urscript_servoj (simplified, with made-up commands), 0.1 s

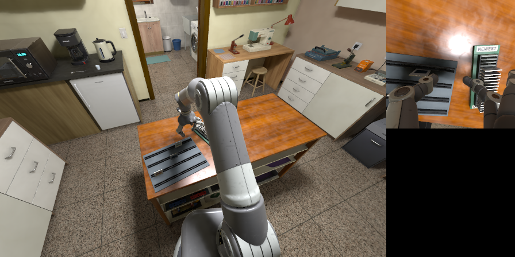R joints -13 44 2 85 -22 58 63, 677 140 102, 4 -5 -100, 50 -86 6, 57, tips 0 -41 176, 30 125 157, 0 39 178, -30 125 156. Torso joints 763. Camera 20 151 832, 68 -5 -73, -7 -100 0
servoj([-0.2230, 0.7726, 0.0382, 1.4911, -0.3828, 1.0037, 1.1019])
rq_move(160)
set_thumb([0.000, -0.041, 0.176])
set_index([0.030, 0.125, 0.157])
set_middle([0.000, 0.039, 0.178])
set_ring([-0.030, 0.125, 0.156])
set_torso([0.763])

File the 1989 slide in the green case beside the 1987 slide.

servoj([-0.3044, 0.7527, 0.0293, 1.5445, -0.3674, 0.9808, 1.2157])
rq_move(159)
set_ring([-0.030, 0.126, 0.156])
